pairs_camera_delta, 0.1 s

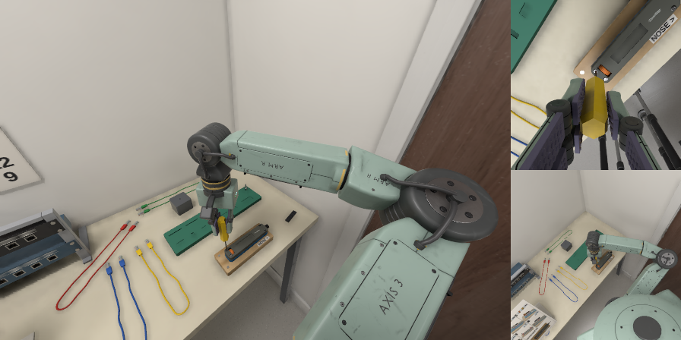R -87 151 507, 0 82 57, 99 8 -11, 20. Base. Camera 567, 0 -82 -57

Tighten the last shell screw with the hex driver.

position x=-1 y=+1 z=+1 rotation rx=+0.0 ry=+22.8 rz=+15.3 grip=-20
